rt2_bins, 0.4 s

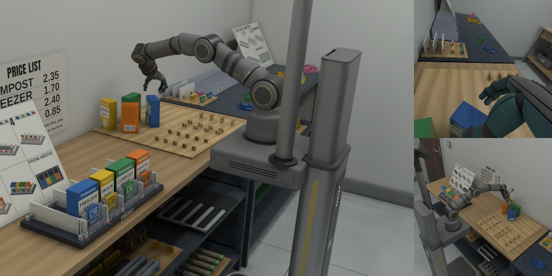R 625 -185 166, 43 -20 -88, -61 -78 -12, 51, tips 13 7 105, 18 71 106, 3 71 106. Base. Camera -454 1550 757, 40 -84 -36, -89 -45 6

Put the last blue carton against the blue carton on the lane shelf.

0 126 128 103 128 128 126 91 128 128 128 128 128 128 128 128 128 128 128 128
